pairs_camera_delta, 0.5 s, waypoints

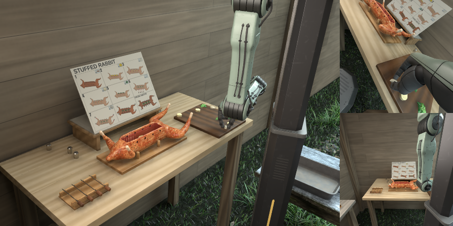R 287 61 1729, -4 89 45, -98 -13 17, 1, tips 19 42 149, 22 71 150, 8 52 85, -13 49 76. Base. Camera 839, 4 -90 -44

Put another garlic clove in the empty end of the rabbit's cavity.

position x=-34 y=-25 z=+25 rotation rx=-1.2 ry=+30.2 rz=+14.4 grip=-1 thumb thumb_x=+0 thumb_y=+3 thumb_z=+0 index index_x=+0 index_y=-4 index_z=-1 middle middle_x=+0 middle_y=+0 middle_z=+0 ring ring_x=+0 ring_y=+0 ring_z=+0 | base forward=+0 left=+0 turn_left=+0.0
